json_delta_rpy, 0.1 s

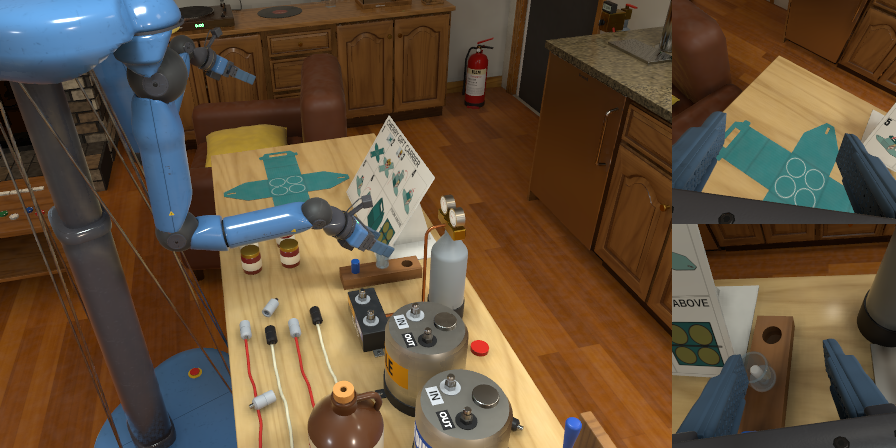R 512 -359 148, 75 -12 -65, -16 -99 0, 65. L 510 373 394, 82 6 -57, 6 -100 -1, 94. Base. Camera -236 -1357 1051, 44 71 -56, 83 -55 -5

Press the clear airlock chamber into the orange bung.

{"right": {"position": {"x": 4.0, "y": 8.5, "z": -4.6}, "rotation": {"roll": 0.1, "pitch": 0.0, "yaw": 1.4}}}
